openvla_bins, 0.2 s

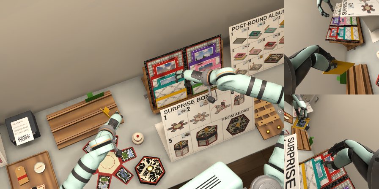R 159 -50 1527, -32 25 91, -85 -51 -16, 25, tips 13 20 104, 20 58 105, 5 58 105. L -110 102 1525, -16 0 99, -50 86 -8, 0, tips 12 -33 104, 20 -41 105, 5 -45 104. Base. Camera 1676, 0 -42 -91

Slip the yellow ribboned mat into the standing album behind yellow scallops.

112 142 110 127 117 103 80 128 128 128 128 128 128 128 128 128 153 135 112 129 139 154 0 128 128 128 128 128 128 128 128 128 128 128 128
